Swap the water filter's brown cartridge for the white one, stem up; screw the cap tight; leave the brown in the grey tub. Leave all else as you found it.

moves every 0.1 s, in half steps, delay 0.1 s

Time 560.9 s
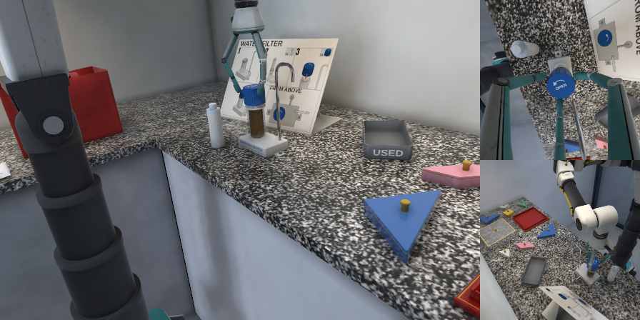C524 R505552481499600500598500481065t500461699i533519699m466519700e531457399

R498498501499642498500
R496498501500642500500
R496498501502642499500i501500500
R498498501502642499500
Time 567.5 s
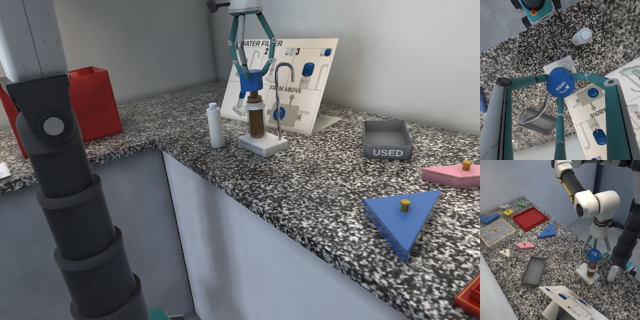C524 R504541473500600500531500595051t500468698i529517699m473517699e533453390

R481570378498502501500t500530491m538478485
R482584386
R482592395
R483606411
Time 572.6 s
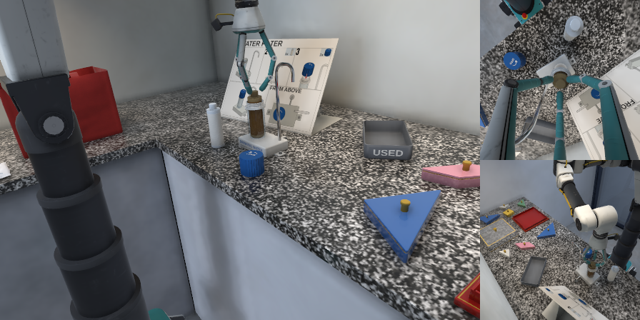C524 R506553480500600499544501590032t500478699i519511700m481511699e531460398

hold
hold
hold
Rt500503500i497498500m502499500
Rt500505500i495497500m504498500
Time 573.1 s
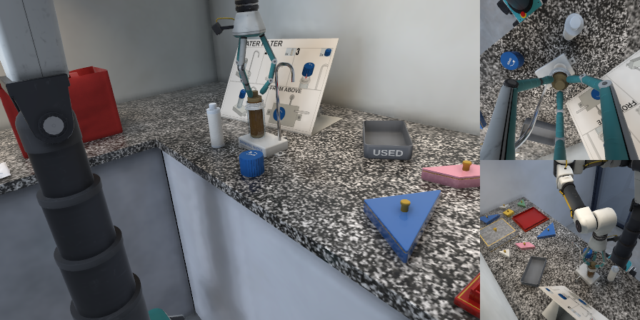C524 R506554480500600500544500590032t500478699i519511700m481511699e531461398

hold
Rt500505500i495497500m504498500
Rt500505500i495497500m504498500
Rt500505500i495497500m504498500
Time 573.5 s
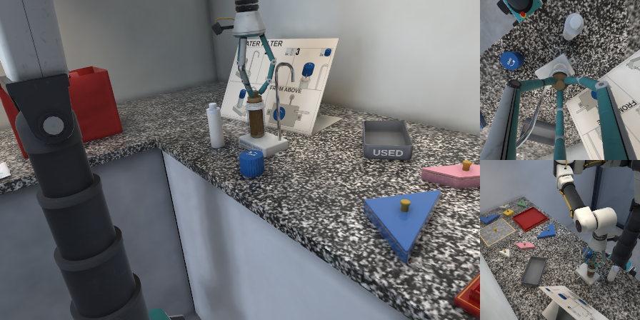C524 R506554480500600500544500590021t500483699i514508700m485509699e531461398

Rt500503499i495497498m503498499
Rt500508497i488493495m511493496
Rt500514494i480488491m519489492
Rt500516494i479488491m521488491
R496494499
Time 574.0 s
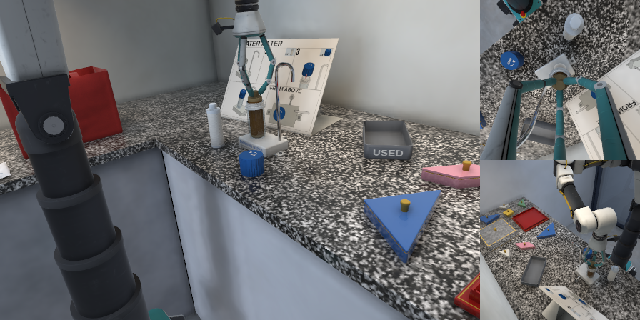C524 R506554480500600500544500590017t500486699i512507700m486508699e531461398

R496472499t500512496i482489492m518490493
R496446501t500509497i486491494m515492495e501468491
R496420501
R496406501
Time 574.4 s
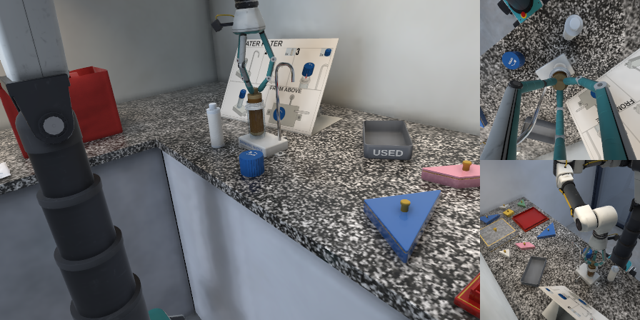C524 R506552480500600500544500590016t500486699i512507700m486508699e531459397

R496398501t500511496i483490493m517491493
R500396500t500513495i481489492m519490492
R509400503t500515495i479488491m521489491
R527406506500502500500
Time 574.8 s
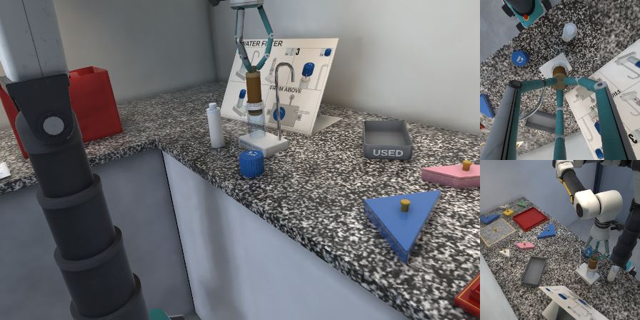C524 R506535481500600500544500590016t500486699i512507700m486508699e531451396

R564434510498508501500
R598462512500514500500t500514495
R621490507500524500500
R630508500499532498500e506510486
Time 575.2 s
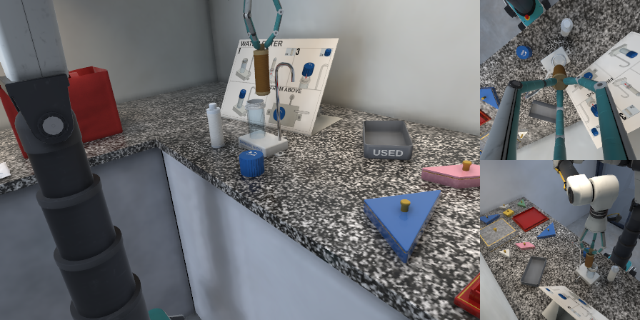C524 R514523482500600500547500588016t500486698i512507700m486508699e531447395

R625518491499540498500e506512486
R617522485501544498500
R608524477501546498500
R602526471501546496500
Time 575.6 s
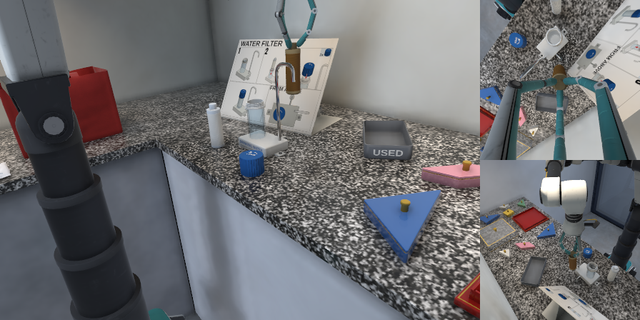C524 R533525482499600500562501579016t500486698i512507700m486508699e532449393

R596526466501546496500
R591526462501546496500
R591528455501548498500
R592530446501548498500
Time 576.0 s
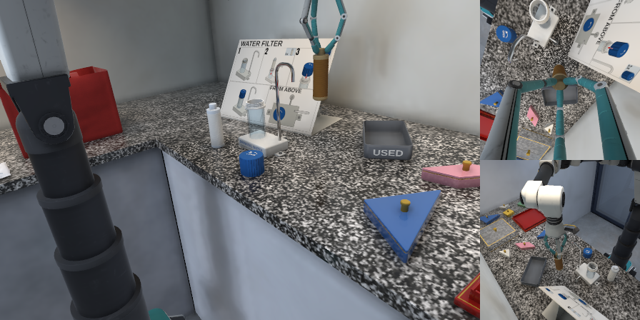C524 R551530477501600500580499560016t500486698i512507700m486508699e533452389

R595534435501546498500
R597534426501542498500
R594538417499536498500
R589538414499528498500
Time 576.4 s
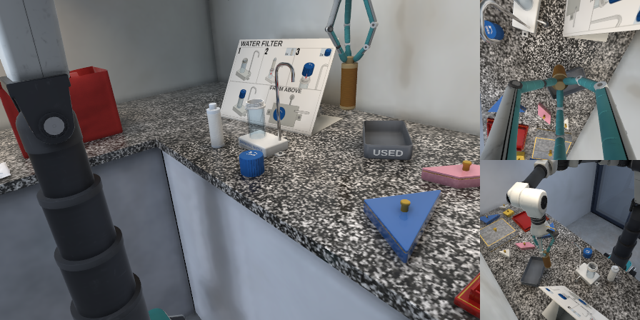C524 R569536467502600500594498534016t500486698i512507700m486508699e535456383

R575538425499518498500
R561536439499510498500
R536524462499506498500
Rm522490491
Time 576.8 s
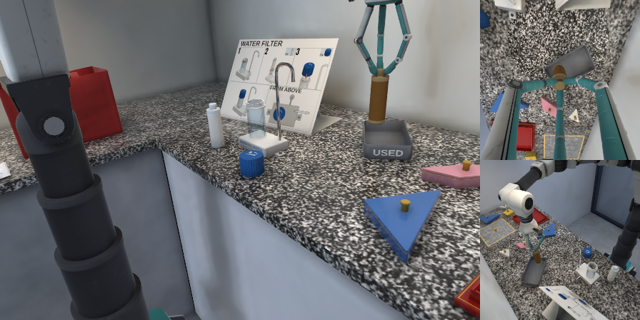C524 R583543454502600500598498521016t500486698i512507700m486508699e536460377

hold
hold
hold
R505520494502500499500t500513496i478489490
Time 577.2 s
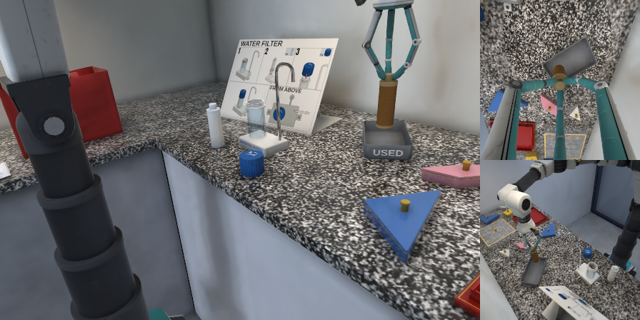C524 R585545452502600500598498520016t500487698i512507700m487508699e536461376

R512542490504500499500
R511566488e500532500
R506572494
R499566498
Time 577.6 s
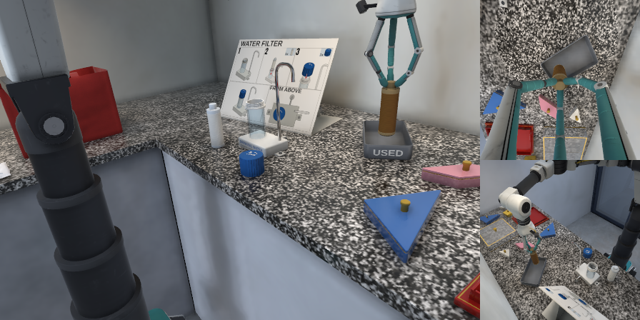C524 R587551451503600501598497520016t500486698i512507699m487508699e537464376

R496548501
R496528499
R496510499
hold
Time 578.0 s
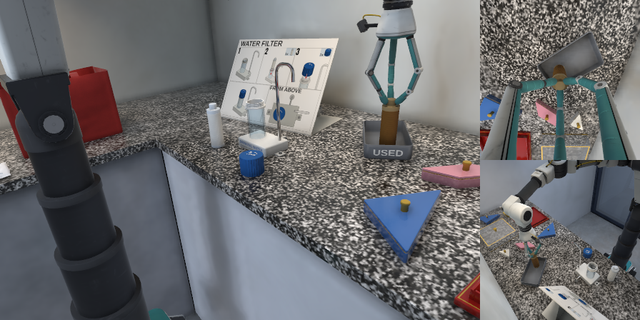C524 R588560451503600501598497520016t500486698i512507699m487508699e536468377

hold
Rt500507498i489494496m511494496
Rt500499500i500500501m500500501
Ri501500500m499500500
Rt500498500i501501500m499501500
Rt500498500i501501499m499501499
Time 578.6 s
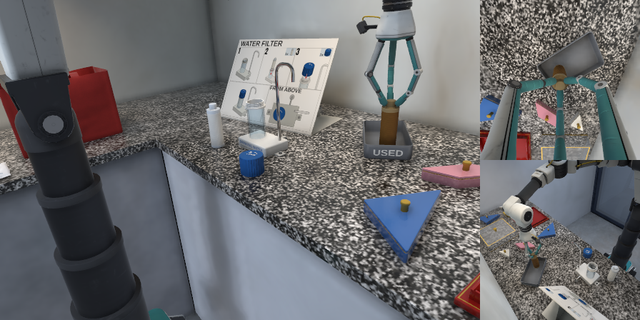C524 R587561450503600502598497520020t500485699i514508700m485509700e536468377

Rt500497500i502501500m498501500
Rt500495500i506503499m495502500
Rt500495501i505503500m496502501
Rm498501500
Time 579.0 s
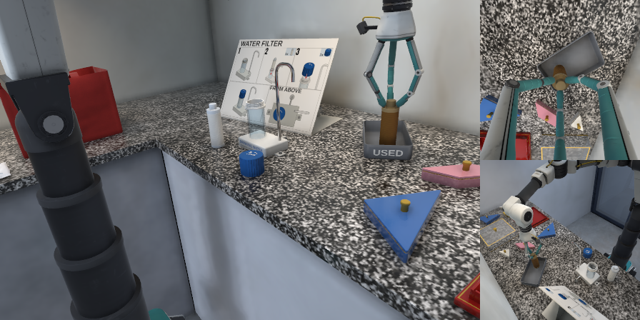C524 R587561450503600501598497520028t500480699i518510699m482511699e536468377

hold
R496482501t500499500
R496458501
R484436517m499500500
R463424543503500497500
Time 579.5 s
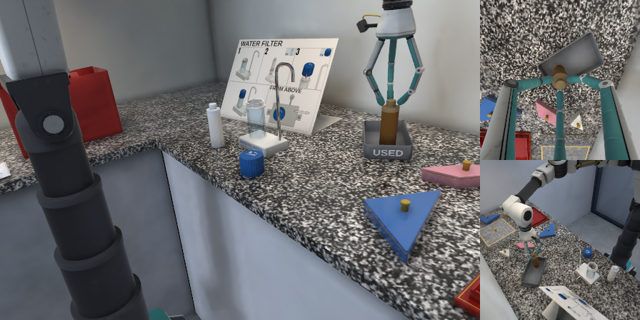C524 R587559451503600502598497520032t500477700i520512700m481511699e536467376

R438430571508500491500
R418446586512500484500
R404462588520500475500
R396476584527500471500
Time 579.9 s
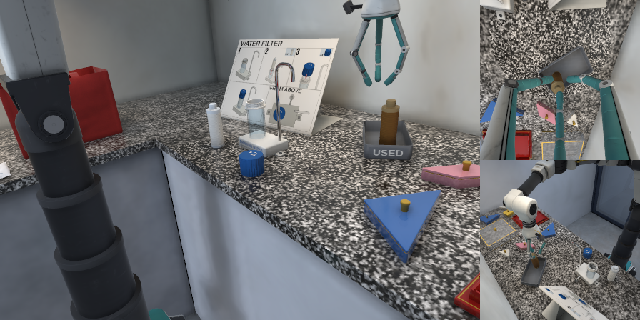C524 R580548460507600505598492520033t500477700i520512700m480511699e536461377

R390484578530498470500e501474475
R386488573535498470500
R381492568534498475500
R375496564534498481500
